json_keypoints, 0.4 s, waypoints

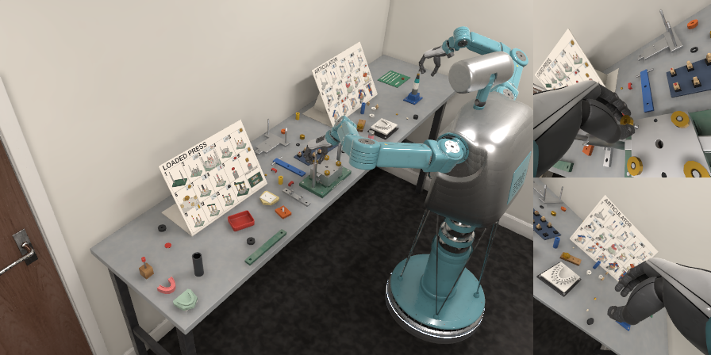R 432 -350 297, 0 0 -100, 100 0 0, 29, tips 15 25 124, 23 69 125, 7 69 125. L 553 325 113, 0 0 -100, -87 -49 0, 16, tips 15 -32 124, 24 -62 125, 6 -64 125. Base. Camera -367 1674 1388, 51 -57 -64, -75 -66 0
{"right": {"points": [431.8, -350.2, 417.1, 407.4, -350.4, 297.1, 456.5, -350.3, 297.2], "thumb": [14.9, 24.6, 124.2], "index": [23.4, 68.9, 125.1], "middle": [6.6, 68.7, 125.4]}, "left": {"points": [553.8, 324.4, 233.2, 537.8, 315.8, 113.2, 568.7, 333.3, 113.1], "thumb": [15.1, -32.3, 124.2], "index": [23.8, -62.0, 125.3], "middle": [6.2, -63.5, 125.0]}, "base": [0.0, 0.0, 0.000]}

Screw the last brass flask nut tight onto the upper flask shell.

{"right": {"points": [431.5, -350.2, 417.1, 407.2, -350.3, 297.1, 456.2, -350.2, 297.2], "thumb": [15.0, 25.4, 124.5], "index": [23.4, 68.9, 125.0], "middle": [6.6, 68.8, 125.4]}, "left": {"points": [553.5, 324.0, 229.7, 544.2, 319.2, 109.7, 562.4, 329.4, 109.7], "thumb": [16.0, -41.3, 122.2], "index": [22.8, -56.5, 123.8], "middle": [6.2, -58.5, 124.0]}, "base": [0.0, 0.2, 0.000]}
